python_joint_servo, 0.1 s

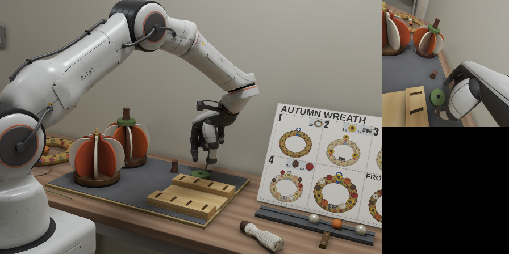R joints 16 52 68 -118 -66 107, 767 -56 869, -5 4 -100, 62 79 0, 47, tips 21 19 177, 21 113 178, 9 62 106, -14 57 94, -30 55 84. Torso joints 527. Base. Camera -471 -625 1365, 86 43 -27, 46 -89 5
arm.servo_j([0.275, 0.913, 1.186, -2.057, -1.147, 1.867])
arm.gripper.move(0.047)
arm.move_thumb(0.021, 0.019, 0.177)
arm.move_index(0.021, 0.113, 0.178)
arm.move_middle(0.009, 0.062, 0.106)
arm.move_ring(-0.014, 0.057, 0.094)
arm.move_little(-0.030, 0.055, 0.084)
torso.move(0.527)
base.move(0.000, 0.000, 0.000)

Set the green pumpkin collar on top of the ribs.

arm.servo_j([0.275, 0.919, 1.198, -2.053, -1.131, 1.847])
arm.move_thumb(0.021, 0.018, 0.177)
arm.move_middle(0.009, 0.062, 0.105)
